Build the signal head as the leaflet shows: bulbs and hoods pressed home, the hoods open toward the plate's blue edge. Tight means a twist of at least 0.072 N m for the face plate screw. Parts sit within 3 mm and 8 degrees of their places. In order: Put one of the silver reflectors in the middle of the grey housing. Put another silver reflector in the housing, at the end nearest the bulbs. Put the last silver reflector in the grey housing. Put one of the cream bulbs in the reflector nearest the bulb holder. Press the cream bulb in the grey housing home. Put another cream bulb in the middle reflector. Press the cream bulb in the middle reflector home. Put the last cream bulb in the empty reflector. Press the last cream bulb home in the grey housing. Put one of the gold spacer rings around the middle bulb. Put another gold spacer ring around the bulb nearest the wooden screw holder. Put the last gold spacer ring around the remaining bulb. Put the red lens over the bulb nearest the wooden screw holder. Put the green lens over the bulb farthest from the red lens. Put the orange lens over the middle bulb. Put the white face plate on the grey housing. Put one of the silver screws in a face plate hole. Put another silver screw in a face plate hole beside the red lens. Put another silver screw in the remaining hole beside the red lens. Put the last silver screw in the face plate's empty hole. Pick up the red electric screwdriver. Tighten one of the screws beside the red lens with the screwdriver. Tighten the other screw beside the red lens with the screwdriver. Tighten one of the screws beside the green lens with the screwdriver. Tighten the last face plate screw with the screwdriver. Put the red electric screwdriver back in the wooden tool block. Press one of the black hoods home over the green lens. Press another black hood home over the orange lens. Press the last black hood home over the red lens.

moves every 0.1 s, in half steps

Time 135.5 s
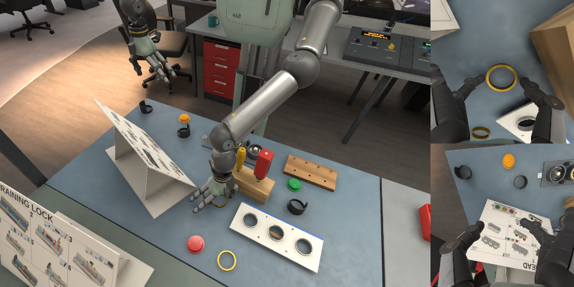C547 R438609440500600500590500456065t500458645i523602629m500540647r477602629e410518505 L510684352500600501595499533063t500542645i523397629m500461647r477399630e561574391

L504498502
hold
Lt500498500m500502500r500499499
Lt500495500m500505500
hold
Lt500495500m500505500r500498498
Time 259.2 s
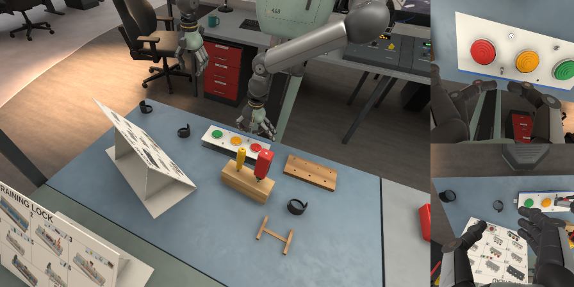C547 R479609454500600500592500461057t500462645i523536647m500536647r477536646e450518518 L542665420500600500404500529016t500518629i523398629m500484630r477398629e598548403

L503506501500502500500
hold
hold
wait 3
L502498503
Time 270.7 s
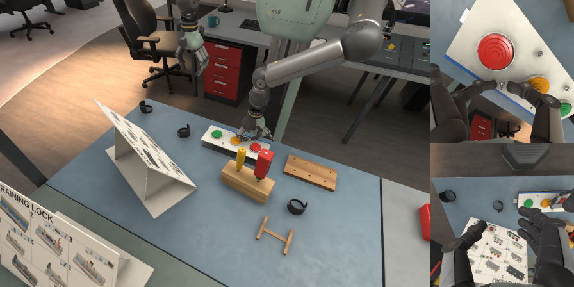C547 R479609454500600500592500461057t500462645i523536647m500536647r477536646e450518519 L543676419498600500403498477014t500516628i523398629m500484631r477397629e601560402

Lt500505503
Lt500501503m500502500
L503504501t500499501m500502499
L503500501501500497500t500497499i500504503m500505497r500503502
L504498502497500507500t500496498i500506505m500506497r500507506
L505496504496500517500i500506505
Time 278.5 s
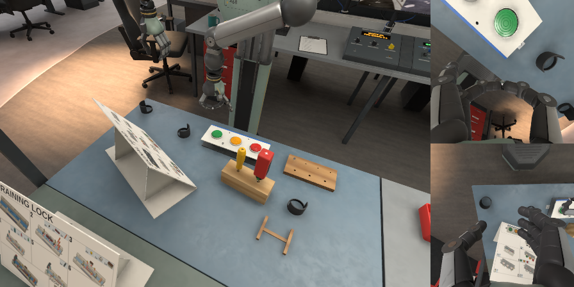C547 R438609485500600500592500461057t500462645i523536647m500536647r477536646e409518550 L502657451500600500403500477003t500511629i523419644m500491630r477415643e563548432

hold
L521498492500498500500
L542500480500494500500t500497499i500501500m500506496
L568500466500490500500
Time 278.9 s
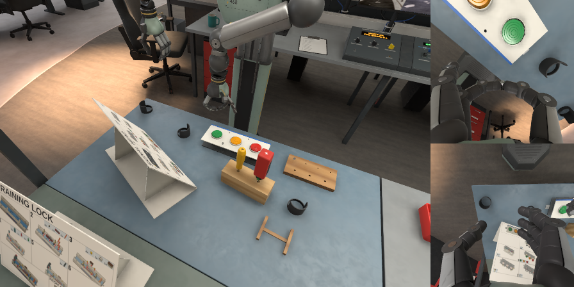C547 R438609485500600500592500461057t500462645i523536647m500536647r477536646e410518550 L508658447500600500403500474002t500511629i523420644m500491630r477415643e567547430

L590502455500488500500
L605502445500486500500i500502501
L612502441500482500500e606490487
L613502440500480500500
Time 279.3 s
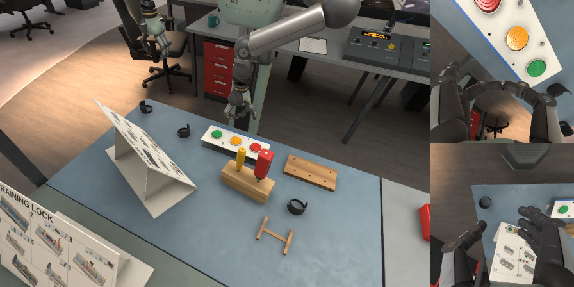C547 R438609485500600500592500461057t500462645i523536647m500536647r477536646e410518550 L528658436500600500407500464002t500511629i523421645m500491630r477415643e589546426

L613502443500478500500
L614502442500476500500
L612502441500476500500
L615502439499476498500e606516525
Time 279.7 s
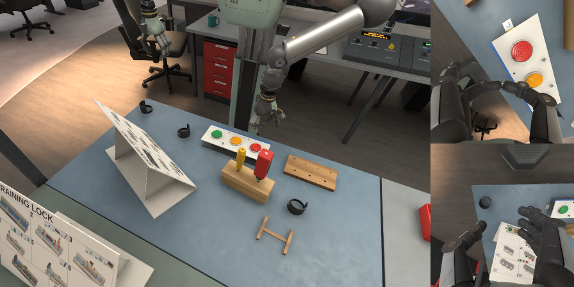C547 R438609485500600500592500461057t500462645i523536647m500536647r477536646e409518550 L556659421499600500416500446002t500511629i523422645m500491630r477415643e615546428

L616502440499476498500e600518531
L613502443500474500500e585508534
L612502441500474500500e576508534
L612502441499476498500e569516534
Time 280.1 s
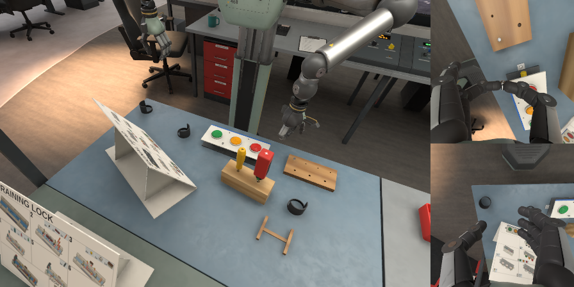C547 R438609485500600500592500461057t500462645i523536647m500536647r477536646e409518550 L581660408499600500427500431002t500511629i523422645m500491630r477415643e635549435

L614502442499476498500e559516533
L614502442500476500500e545508530
L612502441500476500500e531504523
L612504441499478498500e521504515
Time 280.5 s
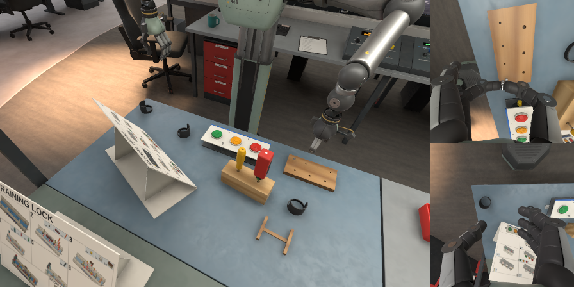C547 R438609485500600500592500461057t500462645i523536647m500536647r477536646e409518550 L606661395499600501441500419002t500511629i523422645m500491630r477415643e647551443

L611508444499480498500e511506507
L607512444499482498500e498508501
L600520448497482499500e491512494
L581532460498486501500e484524486
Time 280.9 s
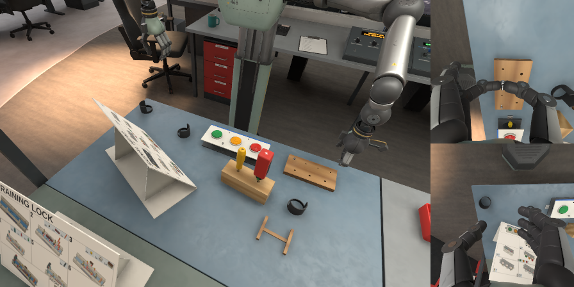C547 R438609484500600500592500461057t500462645i523536647m500536647r477536646e410519550 L629665382499600500453500412002t500511629i523422645m500491630r477415643e648553444

L557540471500490500500e474532486
L529544486e475536483
L506538498499498498500
L499520503
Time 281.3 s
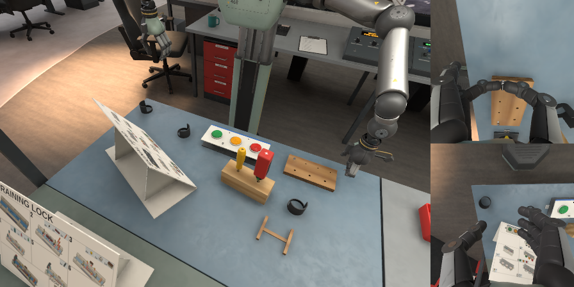C547 R438609484500600500592500461057t500462645i523536647m500536647r477536646e410518550 L635673379500600501456500410002t500511629i523422645m500491630r477415643e644559441

hold
hold
hold
hold
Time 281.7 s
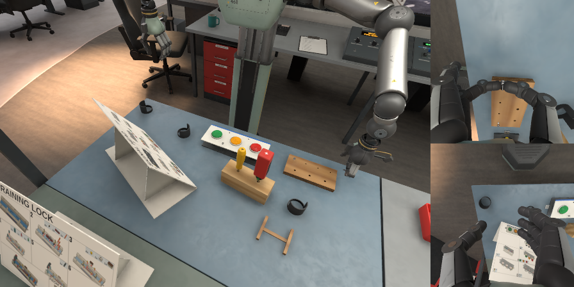C547 R438609485500600500592500461057t500462645i523536647m500536647r477536646e409518550 L635674379500600500456500410002t500511629i523422645m500491630r477415643e644560441

L498498501
hold
hold
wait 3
L498498504497500492500
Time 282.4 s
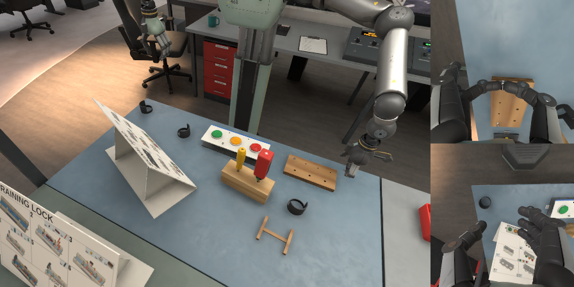C547 R438609485500600500592500461057t500462645i523536647m500536647r477536646e410518550 L635674379500600500456500410002t500511629i523422645m500491630r477415643e644560441

L498498504494500483500
L495500503490502473500
L494502506487502468500
L494502506487502465500
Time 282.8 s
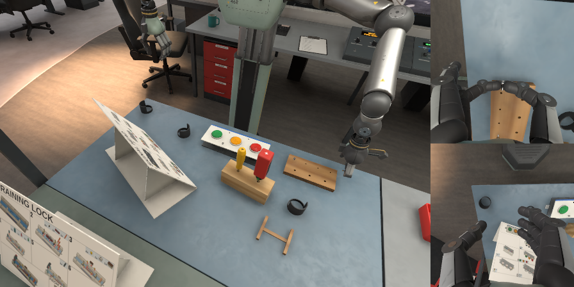C547 R438609485500600500592500461057t500462645i523536647m500536647r477536646e410518550 L635675379515599495455502411002t500511629i523422645m500491630r477415643e643559440

L495502503486502464500
L495504503486500464500
L494504506488500463500
L494504506488502463500e444530476
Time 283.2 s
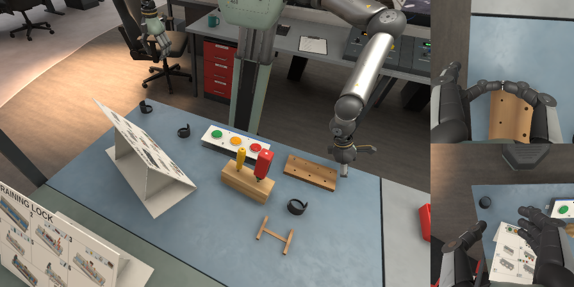C547 R438609484500600500592500461057t500462645i523536647m500536647r477536646e410518550 L635676380544588484455506411002t500511629i523422645m500491630r477415643e634561435

L497504507488502463500
L499506506487500465500
L498506504489500467500
L499504506490502473500
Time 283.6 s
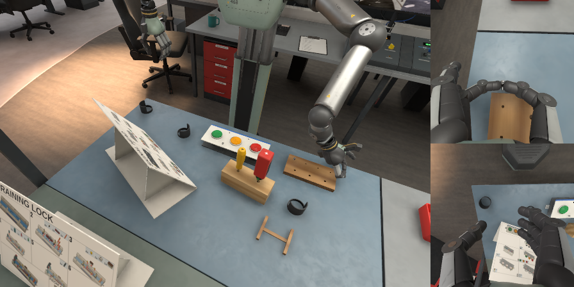C547 R438609485500600500592500461057t500462645i523536647m500536647r477536646e410518550 L635677380565572476456509410002t500511629i523422645m500491630r477415643e621569431

L497502507493502478500
hold
L499498503498500497500
hold
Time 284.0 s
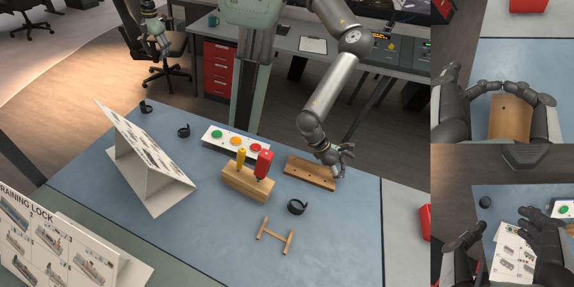C547 R438609485500600500592500461057t500462645i523536647m500536647r477536646e409518550 L634677380571564473456510411002t500511629i523422645m500491630r477415643e615573431

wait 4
L499498503
hold
hold
hold
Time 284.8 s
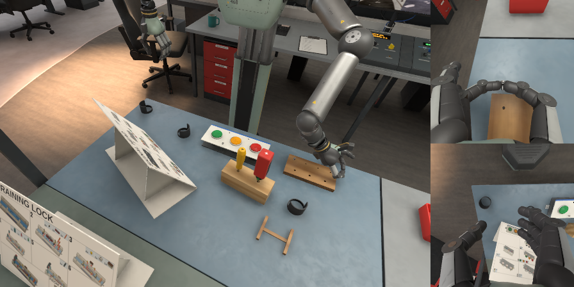C547 R438609485500600500592500461057t500462645i523536647m500536647r477536646e410518550 L634677380572564472456510411002t500511629i523422645m500491630r477415643e615573431

L499508503
L499518503
L501520502
L499516503
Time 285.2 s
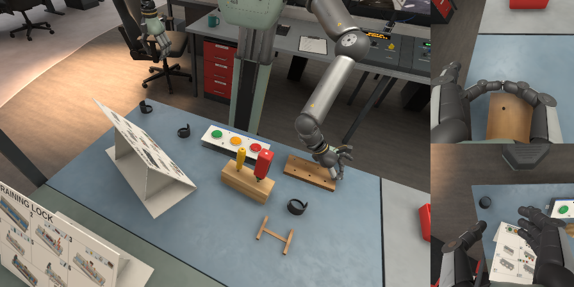C547 R438609485500600500592500461057t500462645i523536647m500536647r477536646e410518550 L634681380572564472457510411002t500511629i523422645m500491630r477415643e614575431

L497512502
L498508504
L498502504
L496498505
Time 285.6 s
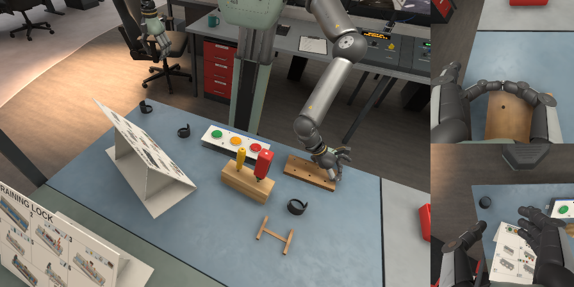C547 R438609485500600500592500461057t500462645i523536647m500536647r477536646e410518550 L633682380572564472456510411002t500511629i523422645m500491630r477415643e612577431

L498498504
hold
hold
L499496503503498508500
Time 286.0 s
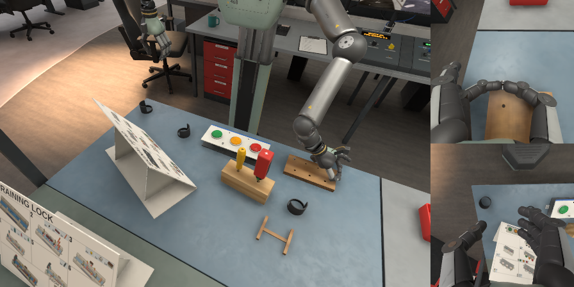C547 R438609485500600500592500461057t500462645i523536647m500536647r477536646e410518550 L633682381571565473456510411002t500511629i523422645m500491630r477415643e612577431

L497496502506498517500
L499496503507498519500
L501494502506498520500
L498494501506498520500
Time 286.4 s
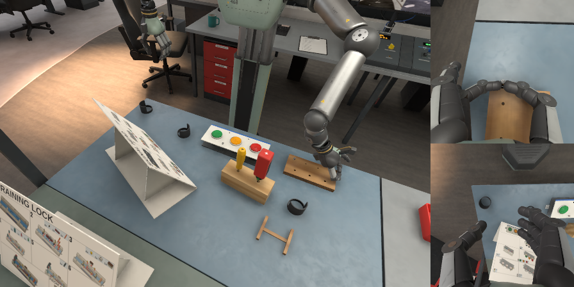C547 R438609485500600500592500461057t500462645i523536647m500536647r477536646e409518550 L633682381561576477457508410003t500511629i523422645m500491630r477415643e620572432

L498494501506500520500
L498494501506500520500
L499494503507498519500
L499494503507498519500
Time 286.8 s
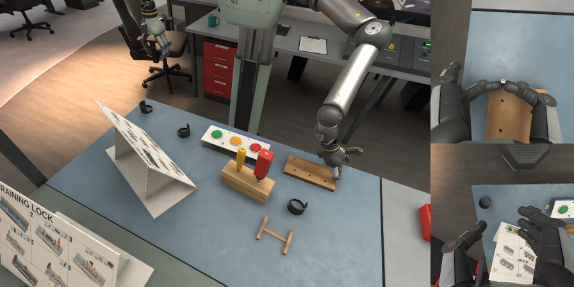C547 R438609485500600500592500461057t500462645i523536647m500536647r477536646e409518550 L632682381551584482457507410003t500512629i523422645m500491629r477415643e628568434

L499496503506500520500
L499496503507500522500
L499496503507498522500t500498499i500499499m500504498r500495497
L499496503507498519500t500498499i500495497m500501501r500493495
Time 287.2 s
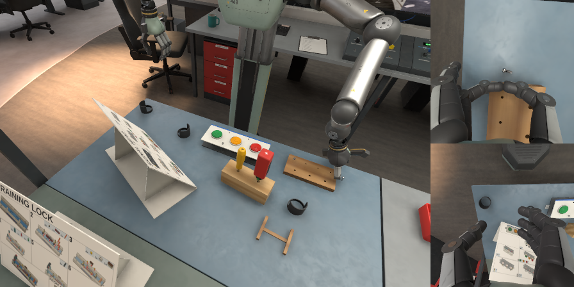C547 R438609485500600500592500461057t500462645i523536647m500536647r477536646e409518550 L631682381535593487457504410000t500510629i523422645m500494628r477414642e635565436

L499496503507500519500i500492496r500492494
L498496501506500520500t500499501i500477485m500498503r500485488
L499496503506500520500t500496500m500502502
L500496504506500520500t500499499m500501500
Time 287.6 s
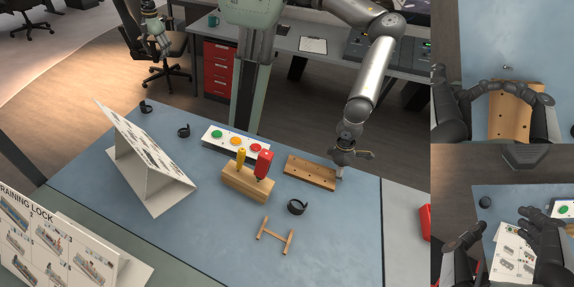C547 R438609484500600500592500461057t500462645i523536647m500536647r477536646e410518550 L631682382521597492456503410000t500509629i523401632m500493631r477404635e639564439

L499496503506500520500t500497498i500499499m500505497r500495496
L499496503507500519500i500506505m500504498r500502501
L499498503505500511500t500498499i500506505m500503499
L499498503500500504500i500506505
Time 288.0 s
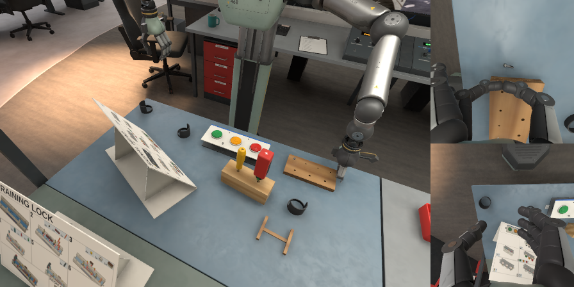C547 R438609484500600500592500461057t500462645i523536647m500536647r477536646e410518550 L631681382511599496456501410000t500509629i523404635m500494630r477407637e642564440

hold
Li500502501r500496497
L506498506503500508500t500499499i500500499m500501499
L515502509508500521500t500503500i500495496m500496500
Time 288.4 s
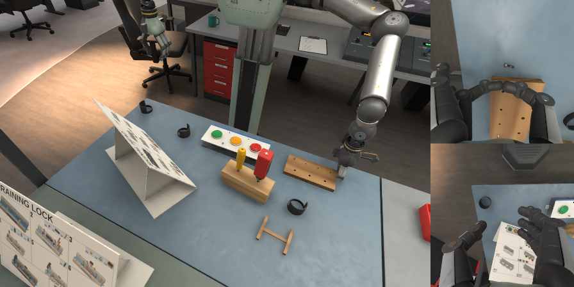C547 R438609485500600500592500461057t500462645i523536647m500536647r477536646e410518550 L631682382506600498456501410000t500509629i523407637m500494630r477407637e643564441

L519504512513500527500t500507500i500491493m500492500r500492493
L519504512512500530500t500508501i500491493m500491501r500494495
L515502509509500522500t500506500r500494495
L506498506504500510500t500504500r500496497
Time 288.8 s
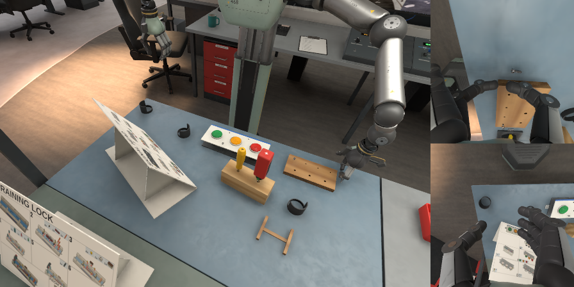C547 R439609484500600500592500461057t500462645i523536647m500536647r477536646e410518550 L635683384488599506456500410012t500516629i523398630m500485631r477404635e643566442

Lr500496496
Lr500496497
Lr500496496
Lr500496496
hold
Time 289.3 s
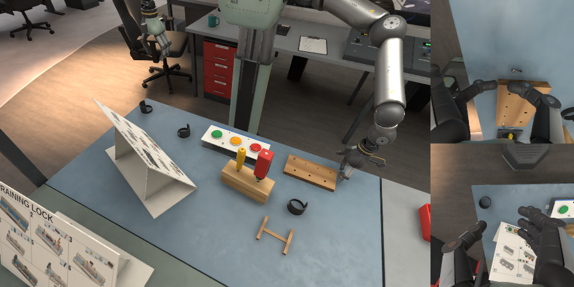C547 R438609485500600500592500461057t500462645i523536647m500536647r477536646e410518550 L634683384487599506456500410015t500517629i523398629m500485631r477402634e644566442

L499506503r500494494
L499514503r500493494
L499518503
L498516501r500496496
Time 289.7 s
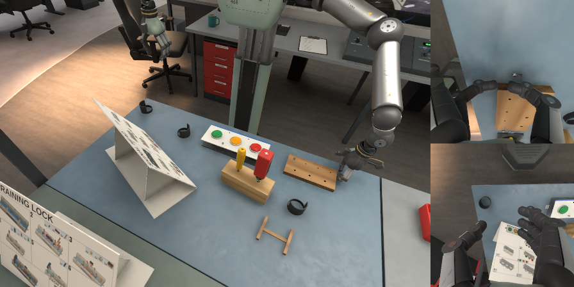C547 R438609484500600500592500461057t500462645i523536647m500536647r477536646e410518550 L634686384487599506456500410015t500517629i523398629m500485631r477397629e642568441

L499512503r500499499
L499508503
hold
L499500503
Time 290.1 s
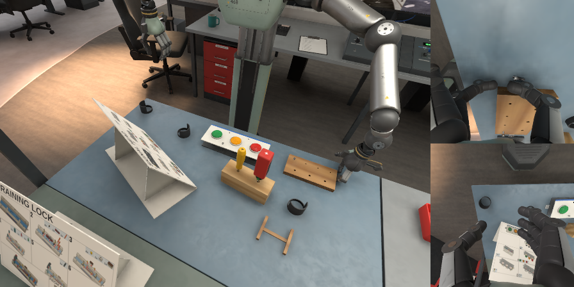C547 R438609484500600500592500461057t500462645i523536647m500536647r477536646e409518550 L634688384487599506456500410015t500517629i523398629m500485631r477397629e641570441

L503498501
L506498498
L508498497
L508498497
